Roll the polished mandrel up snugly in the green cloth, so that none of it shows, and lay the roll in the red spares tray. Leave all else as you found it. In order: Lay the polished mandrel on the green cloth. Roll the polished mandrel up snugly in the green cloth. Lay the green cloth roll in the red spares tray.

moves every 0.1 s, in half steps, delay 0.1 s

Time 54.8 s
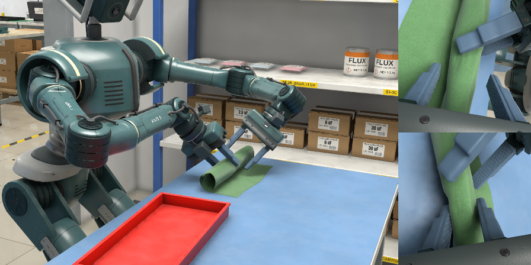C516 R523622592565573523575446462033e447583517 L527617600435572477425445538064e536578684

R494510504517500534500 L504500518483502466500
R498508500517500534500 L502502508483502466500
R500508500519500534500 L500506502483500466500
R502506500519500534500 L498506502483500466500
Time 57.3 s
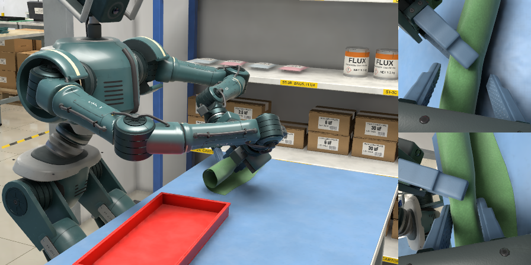C516 R524618592468561572563571468033e469585535 L528618594532561428437571532064e533582706

L500500500500500500460
L500500500500500500490
L500500500500500500490
L500500502500500500490
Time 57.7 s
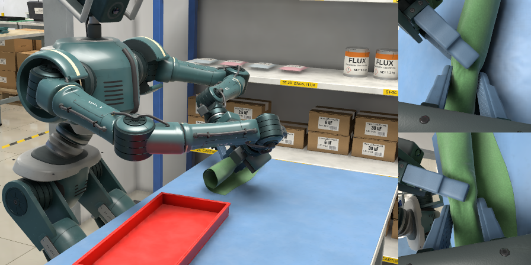C516 R524618592468561572563571468033e469585535 L528618594532561428437571532036e533582706

L498500502500500500490
L498500502500500500490
L498502500502502500490
L498502500502502500490
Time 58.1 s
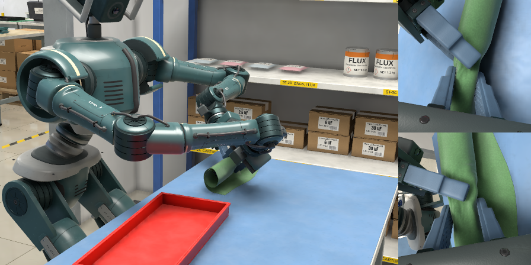C516 R524619592468561572563571468033e469585535 L528618594532561428437571532025e533582706

hold
hold
R500496498500500500531
hold
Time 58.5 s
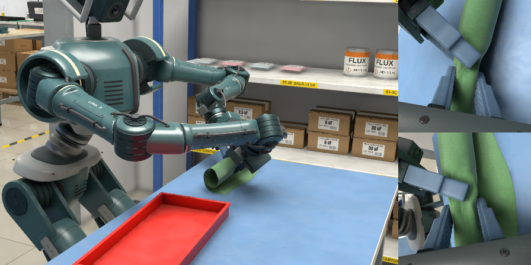C516 R524619592468561572563571468033e469585535 L528618594532561428438571532025e533582706

hold
R500502500
hold
hold
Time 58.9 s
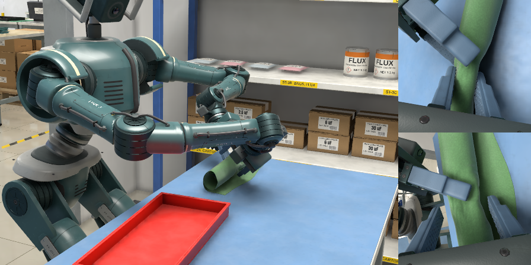C516 R524618592468561572563571468064e469585535 L528618594531562428437570533025e533582706

R496500494498500494500 L496498502500500506500
R490498480490500482500 L490508506508498518500
R485496466485500470500 L486514508513498528500
R481496466483500464500 L482518508517500534500
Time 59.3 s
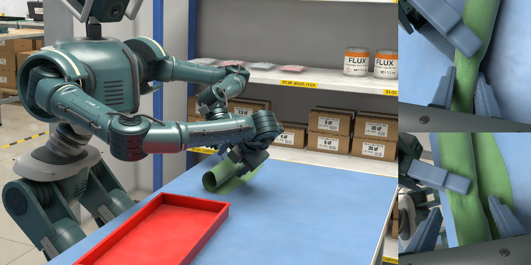C516 R523618589473567570569564465064e466584532 L526620595527567431432564535025e533581706

R481498472481500464500 L484518508517500536500
R484498482481500466500 L488514506517500536500
R488498488483500466500 L494508504517500536500
R494498496483500466500e463484471 L498506502517500534500
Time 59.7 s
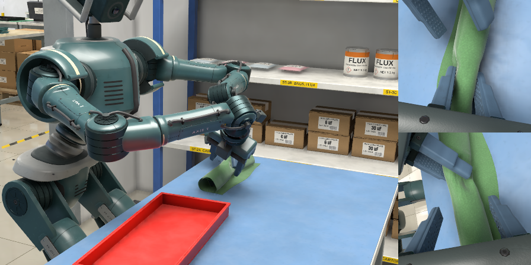C516 R519618584492580560582539459064e456582522 L524623596508580440418539542025e534578704

R496500500483500466500 L500502500517500534500
R498500502483500466500 L500502500517500536500
R498502502483502466500 L502500498517500536500
R500500502481502464500 L500500498517500536500
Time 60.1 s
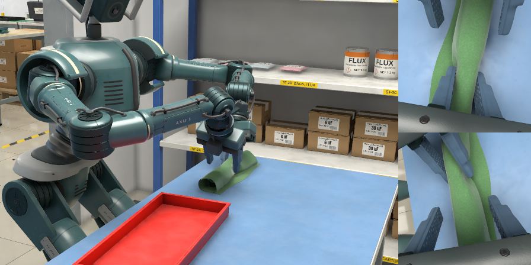C516 R518618584513586550589512455064e449579517 L524624596486586451412512545025e535577699

R498500502481500464500 L500498500517500534500
R498500502483500466500 L502496500517500534500
R498500500483500466500 L502496500517500534500e503500464
R498500500483500466500 L502496498517500534500
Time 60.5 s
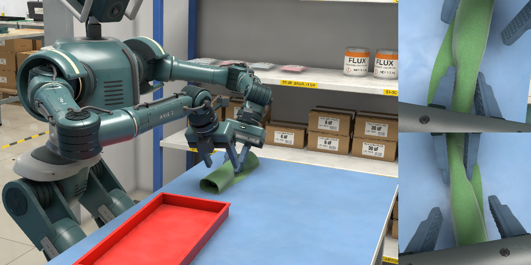C516 R518618584536585538588483455064e444578514 L524624596464585462412483545025e536579693

R500502502483500466500 L502494500517500534500
R506504508481500466500 L502492500519500536500
R512504514481500466500 L502486498517500536500
R520502520483500466500 L502480498517500534500
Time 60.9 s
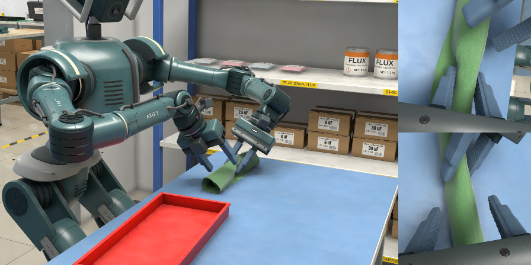C516 R519618585556578528580456460064e440580513 L524623596443578473420456541025e536580685

R528502523483502464500 L502478498517500534500
R538502527481502464500 L502476498517500534500
R536502525485500470500 L502480500515498530500
R522500514492500482500 L502488500
